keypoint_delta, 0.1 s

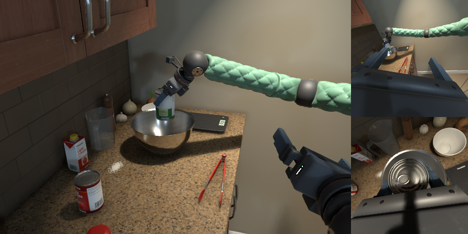R -55 425 1089, -58 75 31, 47 0 88, 74. L 223 263 428, 11 7 99, 89 43 -13, 110. Camera 1553, 0 42 91, 100 1 0

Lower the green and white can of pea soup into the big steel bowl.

R499504499504500510495500492 L500500500500500500500500499
